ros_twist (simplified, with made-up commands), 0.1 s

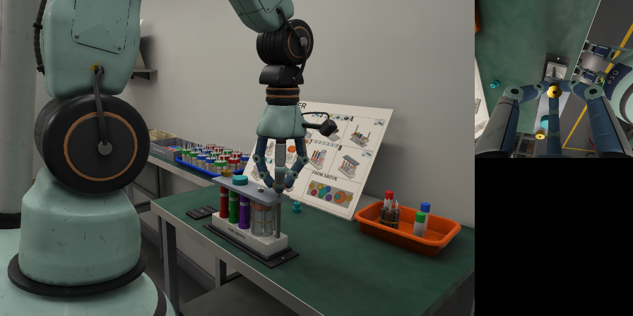R 291 -31 153, 1 0 -100, -95 32 -1, 20, tips 0 -17 147, 16 10 146, -16 9 147. Base. Camera -169 -441 360, 63 73 -25, 76 -65 0

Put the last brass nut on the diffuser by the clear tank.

twist: {linear: {x: -0.002, y: 0.001, z: -0.012}, angular: {x: 0.00, y: 0.00, z: 0.00}}
gripper: {position: 0.005}
thumb: {thumb_x: 0.000, thumb_y: 0.000, thumb_z: 0.000}
index: {index_x: 0.000, index_y: 0.000, index_z: 0.000}
middle: {middle_x: 0.000, middle_y: 0.000, middle_z: 0.000}
cmd_vel: {linear: {x: 0.000, y: 0.000}, angular: {z: 0.00}}
